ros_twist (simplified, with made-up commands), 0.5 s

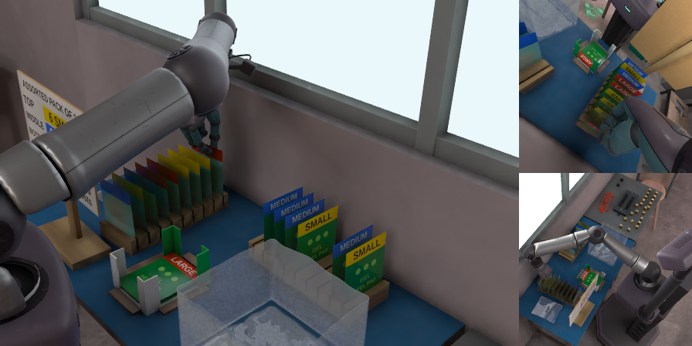R 530 357 134, 30 9 -95, -91 -29 -31, 0, tips 15 37 124, 17 53 124, 7 44 65, -10 41 58, -21 41 53. Base. Camera 51 -711 707, 43 77 -48, 87 -49 1

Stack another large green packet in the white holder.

twist: {linear: {x: 0.024, y: -0.101, z: 0.126}, angular: {x: -0.04, y: 0.01, z: -0.27}}
gripper: {position: 0.000}
thumb: {thumb_x: 0.000, thumb_y: 0.000, thumb_z: 0.000}
index: {index_x: 0.000, index_y: 0.000, index_z: 0.000}
middle: {middle_x: 0.000, middle_y: 0.002, middle_z: -0.001}
ring: {ring_x: -0.002, ring_y: 0.003, ring_z: -0.003}
little: {little_x: 0.000, little_y: 0.000, little_z: 0.000}
cmd_vel: {linear: {x: 0.000, y: 0.000}, angular: {z: 0.000}}
